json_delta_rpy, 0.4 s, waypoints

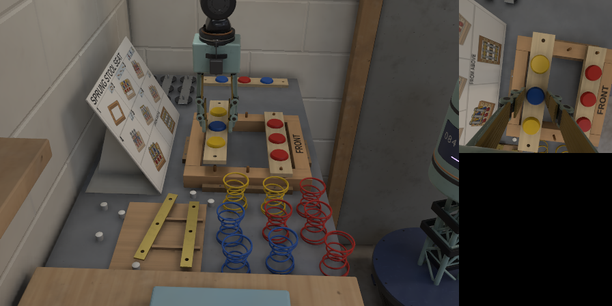R 848 -137 951, -1 0 -100, -96 30 1, 57. Base. Camera 1137 931 1575, -24 -80 -55, -96 28 2

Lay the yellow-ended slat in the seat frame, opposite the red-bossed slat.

{"arm": {"position": {"x": -0.2, "y": 0.2, "z": -10.3}, "rotation": {"roll": 0.1, "pitch": -0.3, "yaw": 0.1}, "grip": 0.27}, "base": {"forward": 0.1, "left": 0.1, "turn_left": 0.0}}
